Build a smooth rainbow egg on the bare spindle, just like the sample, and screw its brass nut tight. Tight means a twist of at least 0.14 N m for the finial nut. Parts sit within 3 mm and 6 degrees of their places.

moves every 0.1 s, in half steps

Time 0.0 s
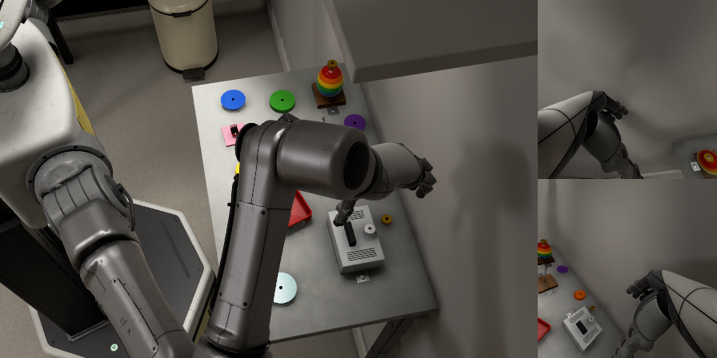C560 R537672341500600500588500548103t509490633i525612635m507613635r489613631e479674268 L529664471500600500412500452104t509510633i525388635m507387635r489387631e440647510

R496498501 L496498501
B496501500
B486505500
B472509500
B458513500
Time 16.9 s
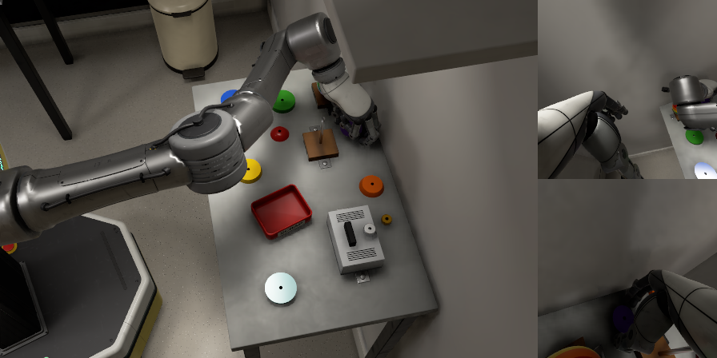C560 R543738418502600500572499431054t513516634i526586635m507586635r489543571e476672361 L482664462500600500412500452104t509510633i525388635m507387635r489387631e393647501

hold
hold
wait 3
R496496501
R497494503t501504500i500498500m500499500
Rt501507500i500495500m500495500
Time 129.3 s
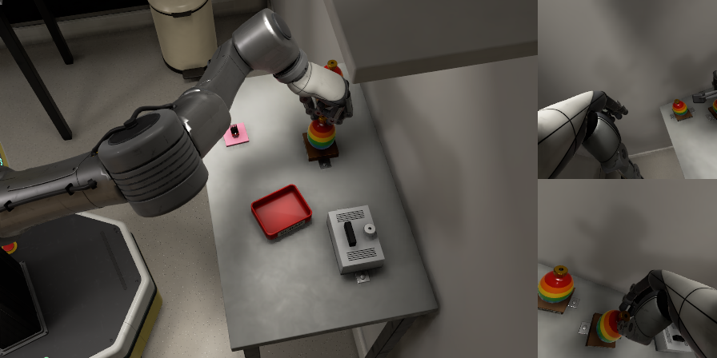C560 R525714409501600499600499495014t516535633i526565634m507565634r489545561e465637330 L483664462500600500412500452104t509510633i525388635m507387635r489387631e393647501

R497498499504378501500t500508499i499497500m500498500r500499508
R498496501504396499500t501513496i498493498m500494498r500500503
R500496500504442499500t501514496i499492497m500492497r500500497e500516468
R499498503504498499500t501514495i499491497m499491496r500500497e505512496
R498498501503560501500t501513496i499493498m499493497r500500497e513510525
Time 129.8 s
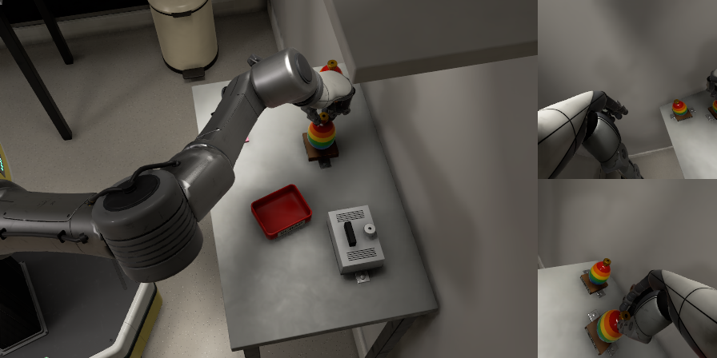C560 R525714409501600500582499557011t516536634i525564635m507565634r489544566e465642316 L483664462500600500412500452104t509510633i525388635m507387635r489387631e393647501

R498498501500604500500t501514496r500501497
R499496503500622500500t501514496i498492498
R499496503499626498500t500514496r500501497e509482621
R500498500497626499500t500514495
R498496501496626499500t500515495i499493497r500501498e501498645
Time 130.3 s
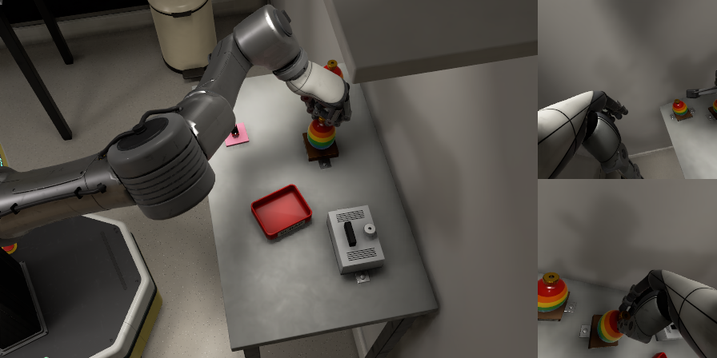C560 R526714409500600501592500461011t516536634i525563635m506563634r489545562e467639337 L483664462500600500412500452104t509510633i525388635m507387635r489387631e393647501

R497498499496626499500t500515495r500501499e494510645
R497496499496626499500t500515495
R497496499497626499500t500515495e497548634
R495498497497608499500t500509497i499496499m500497499e495550616
R495496497497564499500t500502500i500499500m500499500
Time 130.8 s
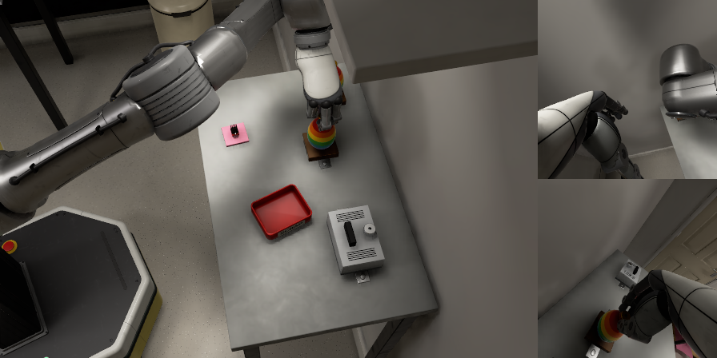C560 R526714409501600500511500401011t516536634i526563635m506563634r489546561e466645368 L483664463500600500412500452104t509510633i525388635m507387635r489387631e393647501

Rt500499500i500501500m500501500
R497496497498504501500
Ri500501500
hold
hold
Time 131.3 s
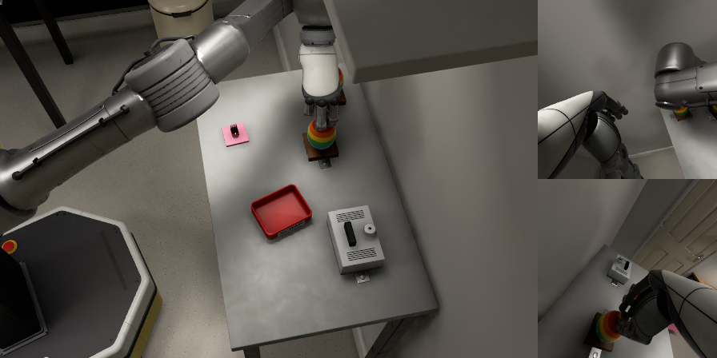C560 R526714409500600499501499400014t516534634i526565635m506564634r489546561e465647371 L483664462500600500412500452104t509510633i525388635m507387635r489387631e393647501

R497500499500450500500
R497498499500402500500e498450427
R497496497502376499500
R496496499502374499500
R496500499502374499500e503482379
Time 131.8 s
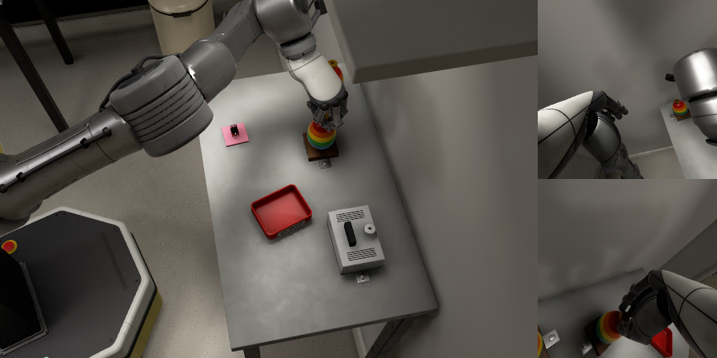C560 R526714409501600499570498428015t516534634i526565635m506565634r489546561e465637352 L482664462500600500412500452104t509510633i525388635m507387635r489387631e393647501

R498500501502374499500
R496500499503374501500e501512373
R496498499503376501500m501503501r500497511
R496498499503376501500t500501500i499501500m501502501e498528395
R497498499504384501500t500507499i499498500m500498500r500499507
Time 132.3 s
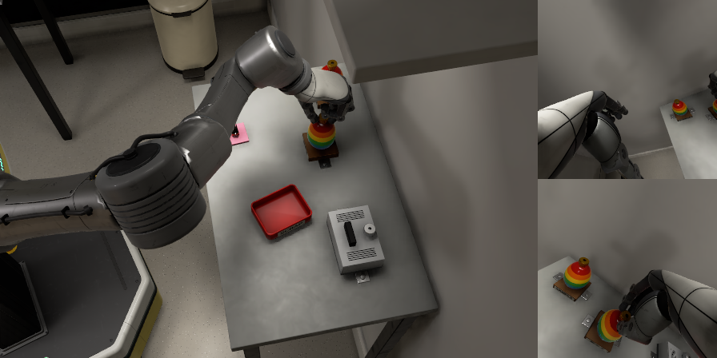C560 R525715409500600499596500529015t516534634i526565635m507567635r489543569e465639322 L483664462500600500412500452104t509510633i525388635m507387635r489387631e393647501

R497496499506422498500t501513496i499494498m500494498r500501498
R497496499504472499500t501516495i499492498m500492497r500500497
R498496501502536499500t501515495r500500497e509512514
R499496503500590500500t501515495i499493498m499492497r500500497
R498496501500618500500t501513496i499494498m499493497
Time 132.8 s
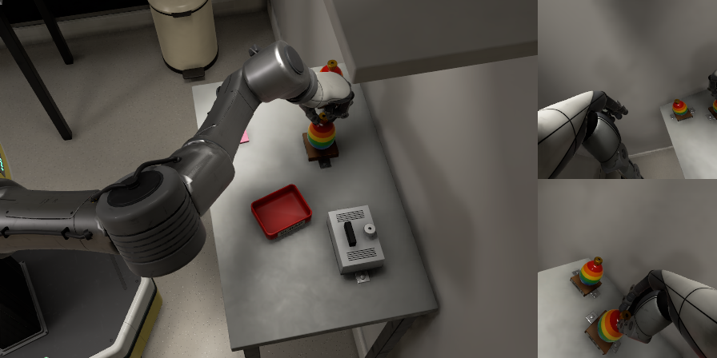C560 R525715409500600500594500534011t516537634i526563635m507565634r489544567e465642319 L483664462500600500412500452104t509510633i525388635m507387635r489387631e393647501

R499496503499624498500t501515495i498493497r500500497e511482613
R498496501499626498500t501515495r500501497
R498496501497626499500t501516495m500495498e503494640
R498496501497626499500t501516495r500501497
R497496499496626499500t501516495i499493498r500501498e494520644
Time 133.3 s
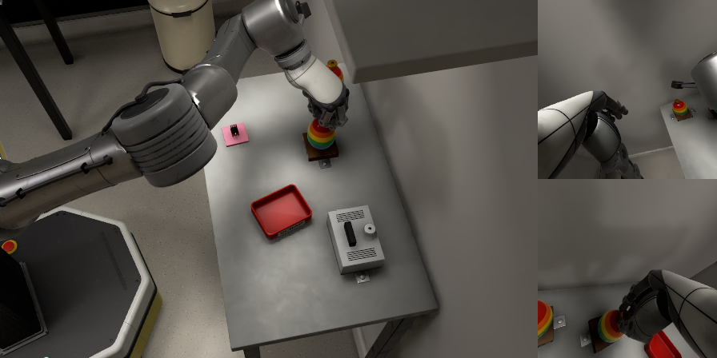C560 R526715409501600501573500432011t516536634i525563635m506564634r489545562e467639348 L483664463500600500412500452104t509510633i525388635m507387635r489387631e393647501

R497496499496626501500t501516495
R497496499496620501500t501513496i499495499m500497499r500501499e491552630
R495496497498580501500t500505498i499498499m500498499r499500500
R495496497497528499500t500499500i499500500m500500499r500499501
R497496497497464499500i500500499m500500499
